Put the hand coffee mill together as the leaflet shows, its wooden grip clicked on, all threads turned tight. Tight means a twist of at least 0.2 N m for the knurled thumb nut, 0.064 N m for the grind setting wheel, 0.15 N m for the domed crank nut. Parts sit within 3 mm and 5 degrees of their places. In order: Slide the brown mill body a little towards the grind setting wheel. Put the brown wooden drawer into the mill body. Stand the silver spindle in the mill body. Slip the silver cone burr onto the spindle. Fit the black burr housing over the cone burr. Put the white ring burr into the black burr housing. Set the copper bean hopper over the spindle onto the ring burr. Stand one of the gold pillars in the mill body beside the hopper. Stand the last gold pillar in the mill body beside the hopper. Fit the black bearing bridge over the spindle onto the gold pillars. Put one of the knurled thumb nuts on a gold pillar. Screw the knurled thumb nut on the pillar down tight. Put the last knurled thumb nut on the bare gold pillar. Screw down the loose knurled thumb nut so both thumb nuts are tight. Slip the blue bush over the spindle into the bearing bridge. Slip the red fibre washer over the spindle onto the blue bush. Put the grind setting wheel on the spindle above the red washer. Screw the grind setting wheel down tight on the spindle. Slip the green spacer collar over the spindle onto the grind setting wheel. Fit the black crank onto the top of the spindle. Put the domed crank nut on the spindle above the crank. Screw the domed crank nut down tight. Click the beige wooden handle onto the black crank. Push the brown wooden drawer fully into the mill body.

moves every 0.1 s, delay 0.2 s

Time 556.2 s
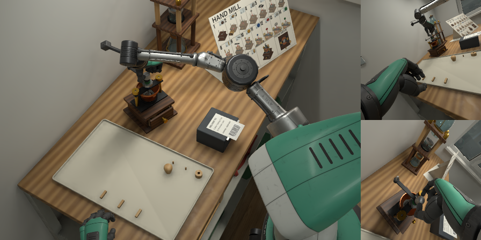C551 R468739493500600500548500588012t517528606i518564608m506545563r490542556l478542551e539700456 L447759364514584553521550416016t515468624i521438625m504438625r487437622l472435609e500755263

Rt500497500i500503500
Rt500497500i499506500m500499504r500500503l501498502
Ri499505499m500498507r500499504l500499503
Ri500502499m500498507r500497505l501498506
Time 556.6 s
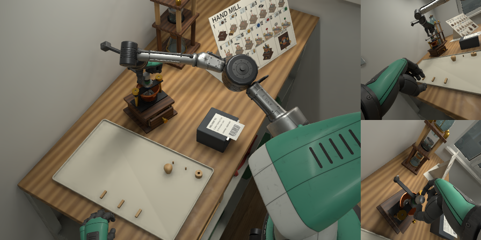C551 R468740492500600500548500588018t517524607i517569608m506545563r490542557l478542551e539700456 L447759364514584553521550416016t515468624i521438625m504438625r487437622l472435609e500755263

Rm500500507r500499506l500499504
R500499501500493500500i500499500m500500505
R500497501500481499500r500501503l500500502
R501496502500466499500r500500502
